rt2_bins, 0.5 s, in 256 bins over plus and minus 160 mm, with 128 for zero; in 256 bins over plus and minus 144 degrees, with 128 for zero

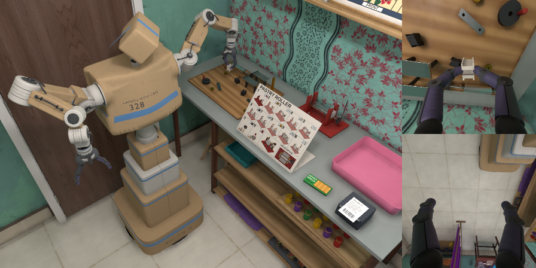R 273 -383 229, 0 0 -100, 0 100 0, 126, tips 0 -74 146, 0 74 147. L -136 717 135, -1 0 -100, -98 -21 1, 16, tips 0 15 145, 0 -17 146. Base. Camera 1297 -541 1345, -59 42 -69, 59 81 -2

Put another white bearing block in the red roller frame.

0 129 128 128 128 128 128 0 128 128 128 128 128 128 217 155 160 128 128 122 252 128 128 128 128 128 128 128 128 128
